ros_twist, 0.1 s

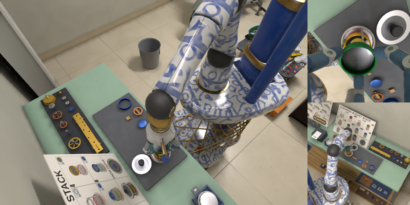R 410 275 99, 0 0 -100, 80 -61 1, 54, tips 0 -36 146, 30 17 147, -30 17 147. Camera 484 521 737, -13 -55 -83, -96 27 -3

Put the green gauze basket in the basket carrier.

twist: {linear: {x: -0.011, y: -0.001, z: -0.014}, angular: {x: 0.00, y: 0.00, z: 0.00}}
gripper: {position: 0.039}
thumb: {thumb_x: 0.000, thumb_y: 0.000, thumb_z: 0.000}
index: {index_x: 0.000, index_y: 0.000, index_z: 0.000}
middle: {middle_x: 0.000, middle_y: 0.000, middle_z: 0.000}
